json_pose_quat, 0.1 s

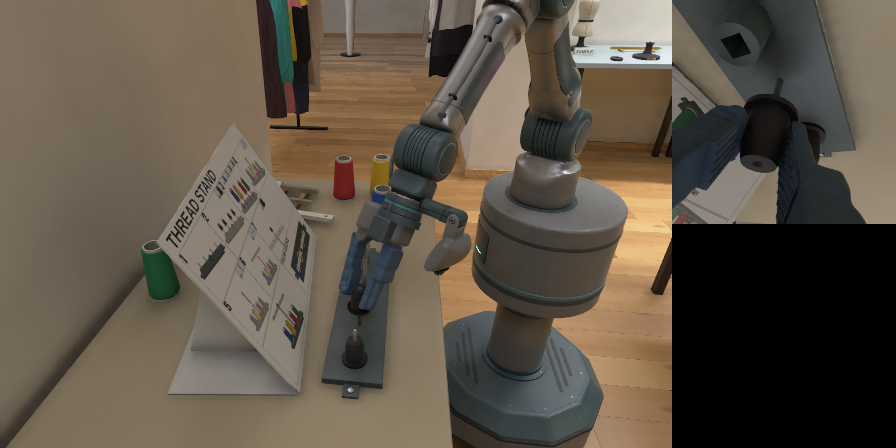R 434 558 74, 32 42 -85, -80 60 0, 27. Base. Camera 392 1134 558, 13 -85 -51, -99 -14 -2
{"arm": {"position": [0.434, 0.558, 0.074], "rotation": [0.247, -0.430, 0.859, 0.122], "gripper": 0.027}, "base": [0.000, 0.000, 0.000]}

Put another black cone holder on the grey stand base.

{"arm": {"position": [0.434, 0.558, 0.047], "gripper": 0.000}}
